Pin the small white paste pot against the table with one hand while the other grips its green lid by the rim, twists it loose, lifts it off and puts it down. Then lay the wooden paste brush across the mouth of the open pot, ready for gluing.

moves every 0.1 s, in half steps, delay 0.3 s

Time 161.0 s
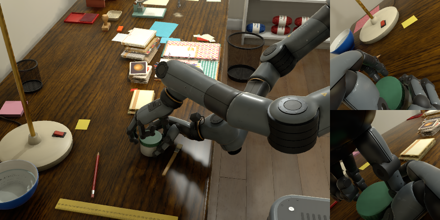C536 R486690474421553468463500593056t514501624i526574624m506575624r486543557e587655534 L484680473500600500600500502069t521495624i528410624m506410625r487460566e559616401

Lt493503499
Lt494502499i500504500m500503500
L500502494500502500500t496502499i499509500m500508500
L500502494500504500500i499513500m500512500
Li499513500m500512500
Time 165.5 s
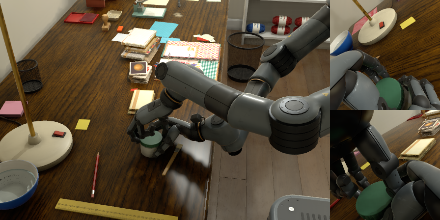C536 R486690473421552468462500593056t515501624i526574624m506574624r486543557e587655534 L484680473500600500598500518059t519492624i527418625m506415624r487460565e558616402

L500500500498422499500r500500497
L502500501498428499500
L504500501498454499500t500484499i499507499m500509498r500499497
hold
L504502501500498500500
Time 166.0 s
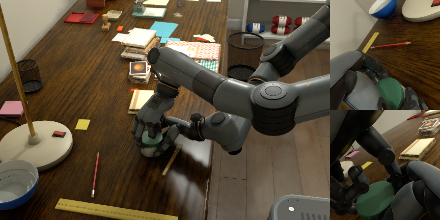C536 R486690473421553468462500593056t514501624i526574624m506574624r486543557e587655534 L483680472500600500557500582059t519493624i527419625m506417625r487460560e552619423

L502502501r500499499
Lt500488499i499506499m500507499
Lt500496500i500502500m500502500
R496504505 L502500501500498500500t500501500i500499500m500499500r500501501
Lt500501500i500499500m500499500
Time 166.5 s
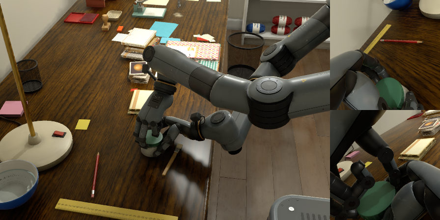C536 R486690474421553467462500592056t514501624i526573624m506574624r486543557e587655535 L484680472500600500550500586059t520493624i527419625m506416624r487458557e552619425

L502500501501504498500t500502500i500498500m500498500
L500500503501532498500t500502500i500498500m500498500
L500500503501564498500t499505500i500496500m500496500
L502500501500580500500t499505500
L502500501500582500500t499502500i500496500m500497500r500500501e521496426
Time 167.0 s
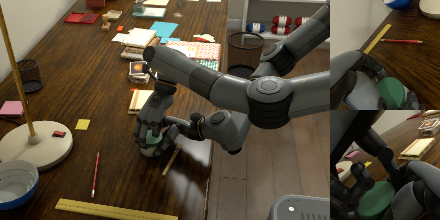C536 R486690474421553468462500593056t514501624i526574624m506574624r486543557e587655535 L484679472500600500557500582064t520495624i527416625m506414625r487459558e552619423

L500500503501582498500t498499500i500496500r500501505
L499500502503582500500t498497500r500501506
L500500500503582500500r500500506
L500498500503576500500t499499500
L500500497502548501500t496501499
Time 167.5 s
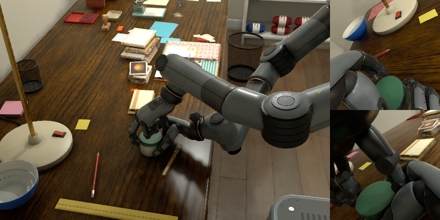C536 R486690474421553468462500593056t514501624i526574624m506574624r486543557e587655534 L484680473500600499596500530071t518498624i527411625m506410625r487460561e556617408

Lt494503499
Lt492504499
Lt491504499
Lt493503499i500503500m500503500r500500501
L501502493500504500500t495502499i499508500m500508500
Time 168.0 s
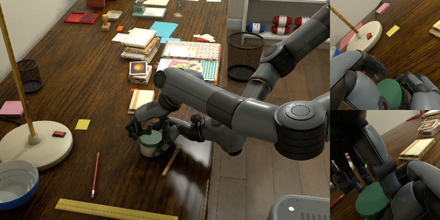C536 R486690473421552469463499593056t515501624i526574624m506574624r486543557e587655533 L484679473499600500599501487068t521494624i528410625m506410625r487459566e560616399

Lt496502499i499512500m500512500
L500502494500504500500i499512500m500512500
L500502494500500500500i499512500m500499500
L501502496500472500500t496486499i500503499m500505498r500500499
L501502496500444500500t497470497i499508499m500511497r500500497
L501502496498430499500t501460492i499515497m500518495
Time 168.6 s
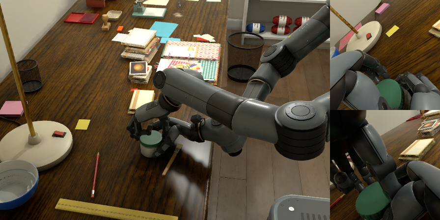C536 R486690473421552469463499593056t515501624i526574624m506574624r486543557e587655533 L484679473500600500599500487059t521495624i526421625m506419625r487460567e560616398

L498502496497424500500i499517497m500519495r500500497
L500502497497422500500t502462492i498520497m500522495r500500497
L501500496498424499500r500500497
L501502496498424499500t503463492r500500497
L501502498497426500500
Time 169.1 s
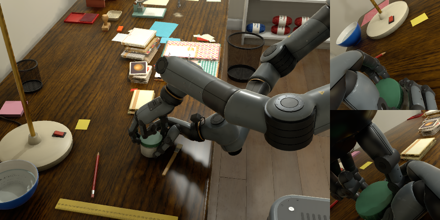C536 R486690473421553468462500592056t514501624i526573624m506574624r486543557e587655534 L484679473500600501591500540056t519491624i527420625m506416624r487459563e555617410

L503496500497438500500r500499497
L504494501498456499500
L503494500498476499500
Lr500499498
hold
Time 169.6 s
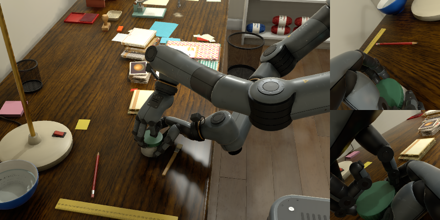C536 R486690474421553468462500593056t514501624i526573624m506574624r486543557e587655534 L483679473499600500554500584056t521491624i527420625m506417625r487459559e552618424

hold
hold
hold
hold
L499502502
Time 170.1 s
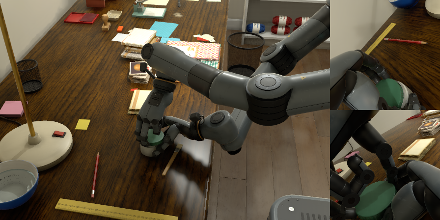C536 R486690474421553468463500593056t514501624i526574624m506574624r486543557e587655534 L484678472500600500545500589056t520491624i527420625m506417625r486458556e551618427

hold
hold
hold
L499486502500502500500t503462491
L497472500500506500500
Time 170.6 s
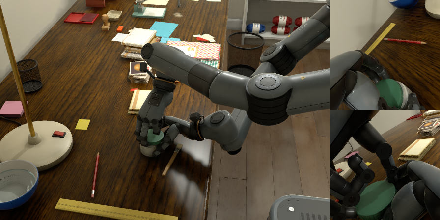C536 R486690474421553468463500593056t514501624i526574624m506574624r486543557e587655534 L484678473500600500545500589056t520491624i527420625m506417625r486458556e551618427

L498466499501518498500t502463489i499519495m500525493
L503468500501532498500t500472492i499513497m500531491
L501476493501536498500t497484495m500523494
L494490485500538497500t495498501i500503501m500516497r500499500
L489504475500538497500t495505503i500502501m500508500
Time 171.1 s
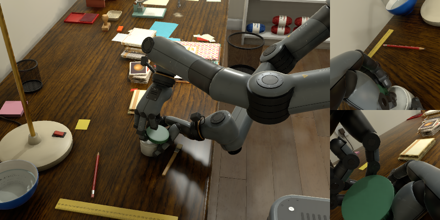C536 R486690474421552468462500593056t514501624i526574624m506574624r486543557e587655535 L483671472499600500556501583004t524456617i524443621m506429623r486458556e551614422

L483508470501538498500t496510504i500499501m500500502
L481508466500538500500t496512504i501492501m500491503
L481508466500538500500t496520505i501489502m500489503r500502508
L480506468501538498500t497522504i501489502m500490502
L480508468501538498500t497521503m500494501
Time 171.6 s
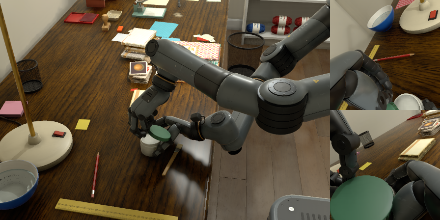C536 R486690474421552468462500593056t514501624i526574624m506574624r486543557e587655535 L479670466500600500581500558005t519461620i525440623m506440623r486457556e554612410

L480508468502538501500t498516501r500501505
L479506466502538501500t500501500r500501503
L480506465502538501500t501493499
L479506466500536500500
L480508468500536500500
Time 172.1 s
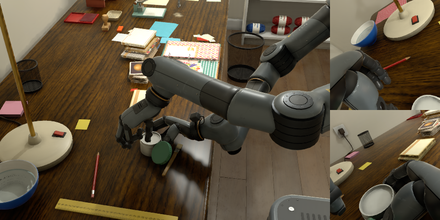C536 R486690474421553468462500593056t515501624i526574624m506574624r486543557e587655535 L474672458500600500595500530040t515486624i526430625m506430625r487459566e558612401

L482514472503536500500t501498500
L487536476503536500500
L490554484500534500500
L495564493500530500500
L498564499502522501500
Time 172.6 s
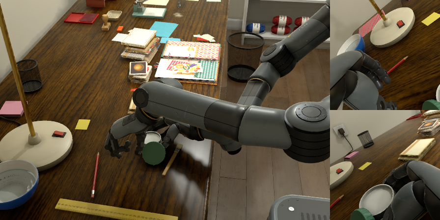C536 R486690474421553468463500593056t514501624i526574624m506574624r486543557e587655534 L469676449500600500600500492032t517478624i526429625m506429625r487460566e563615393

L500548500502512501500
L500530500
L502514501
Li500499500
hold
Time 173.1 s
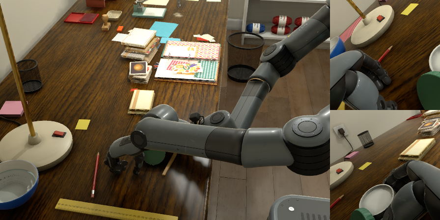C536 R486690474421553468463500593056t515501624i526574624m506574624r486543557e587655534 L468689448499600500597501476031t517478624i526430625m506429625r487460566e564622394

hold
L500492497510496495500t500506500i501494500m500495500
L498476493522492492500t500514500i501487500m500489500
L496464489528490492500t500517500i502483500m500484500
L499462489529490490500t500517500i502484500m500483500
L507470495528490492500t500514500i501487500m500486500
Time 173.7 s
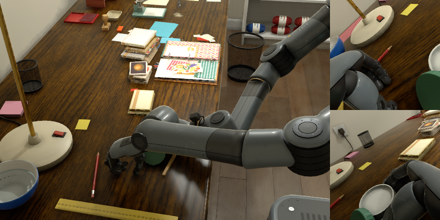C536 R486690474421553468462500593056t515501624i526574624m506574624r486543557e587655534 L468688448501600505597500477037t517480624i526426625m506427625r487460566e565623393

L513480500528490492500t500508500m500491500
L519490503528490492500
L523494504528490492500
L527496505529490493500
L527498505531490492500
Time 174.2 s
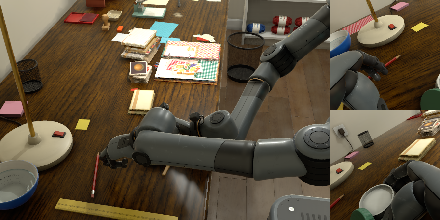C536 R486690474421553468463500593056t515501624i526574624m506574624r486543557e587655534 L470680447507595531599497486080t517502624i528405625m506405625r487460566e570624388

L528500508529490490500
L526498506528490492500
L526498506528490492500
L528500508528490492500
L529500509528490492500
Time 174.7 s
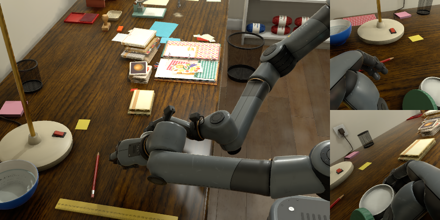C536 R486690474421553468463500593056t515501624i526574624m506574624r486543557e587655534 L478679450509583556600493494081t517502624i528404625m506404625r487460566e577629382

L526500506526492493500
L516500503517494496500
L504500501507498498500
hold
hold
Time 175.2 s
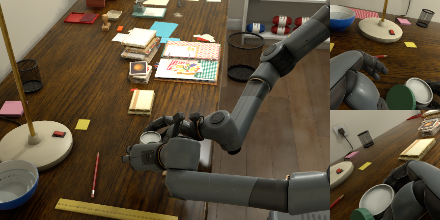C536 R486690474421553468463500593056t515501624i526574624m506574624r486543557e587655534 L484678452509567573599488500081t517502624i528404625m506404625r487460566e584634378

L501514511t500498500i500501500m500502500
L502524523t500497501m500501500
L501526524t500488501i500505501m500506500r500500498
L500520518t500501500i500499500m500500499r500500501
L501516517t500494500i500503500m500503500r500500499
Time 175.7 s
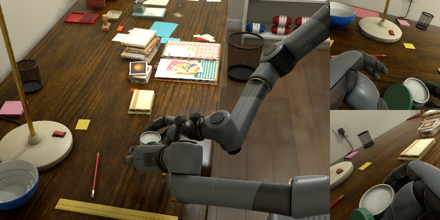C536 R486690474421553468463500593056t515501624i526574624m506575624r486543557e587655534 L485679453509565576599487500081t517502624i528405625m506405625r487460566e584635378

L503512515t500505499i500499499m500499500r500500501
L501508508t500500499i500499500m500502500
Lt500504499i500499500m500499500
hold
hold
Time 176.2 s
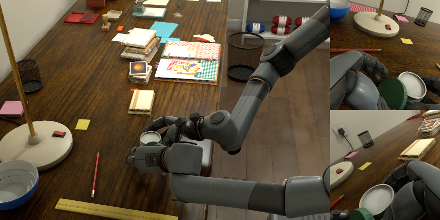C536 R486690474421553468463500593056t515501624i526574624m506575624r486543557e587655534 L486684459509565576599487500073t517497624i528407625m506408625r487460566e583638381

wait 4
Rt505535498i499485497 L502502501t500494500i500504500m500506500
L502504504t500488500i499509500m500511500
Lt500488500i499510500m500512500
Lt500488500i499510500m500512500
L498496499t500497500i500499500m500501500
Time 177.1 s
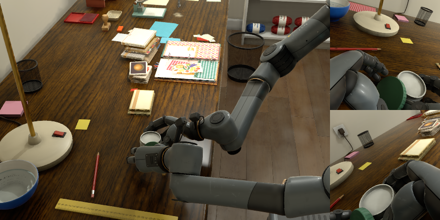C536 R486690474421553468463500593056t515501624i526574624m506575624r486543557e587655534 L486684459509565575599487500070t517496624i528409625m506411625r487460567e583638381

L500494497t501489500i500501500m500503499r500500498
L498490496t501481499i500504500m500506498r500500497
L498486493497500500500t501481498i500508500m500509498
Rt502535498i499485497 L498476493486502501500t501481498i499509500m500511498r500500497
L499474492476504503500t501482498r500500497
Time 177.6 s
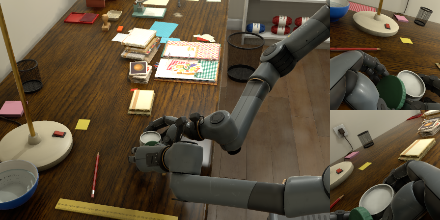C536 R486690474421553468463500593056t516501624i526574624m506575624r486543557e587655534 L486684459509565575599487500060t517491624i527413625m506415625r487460566e583637381

L498480493481504504500r500500497
L500494497r500500497
hold
Lr500499497
L497500500497500500500
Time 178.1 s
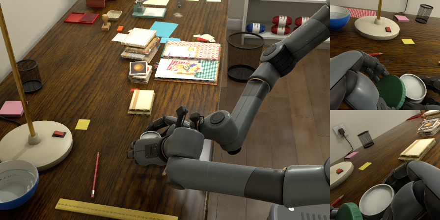C536 R486690474421553468463500593056t515501624i526574624m506575624r486543557e587655534 L485679456508574567599489500059t517490624i527414625m506415625r487460561e581630379

L485502496485502503500
L475502489472506505500r500499499
L471502488465508507500
L471504488462508507500
L472504490462508507500
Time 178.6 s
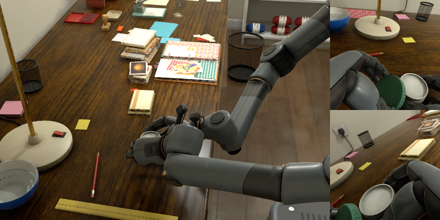C536 R486690474421553468463500593056t515501624i526574624m506575624r486543557e587655534 L484679456508577563599490500059t517490624i527414625m506415625r487459558e579628379

L469502490462508507500
L469502490464508509500
L472504490465506507500
L474512491465506507500
L474516491465508507500
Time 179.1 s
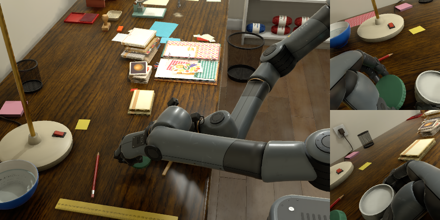C536 R486690474421553468463500593056t515501624i526574624m506575624r486543557e587655534 L476681452506594533600496495059t517490624i527414625m506415625r487458557e571622385

L481526495472506505500
L487532500483504504500
L493532499
L497524500497500500500
L500514500
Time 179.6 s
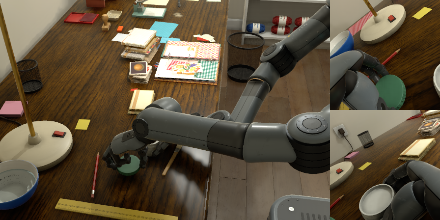C536 R486690474421553468463500593056t515501624i526574624m506575624r486543557e587655534 L469686448501600502599499489059t517490624i527414625m506415625r487458557e564619394

hold
hold
R499500502t501518501i500492499m500493498 Lt500491500i500504500m500505500
R499496502t500499500i500499500m500499500 Lt500499500i500499500m500501500
R497494500i500501500m500501500 L502504501t500501500m500499500
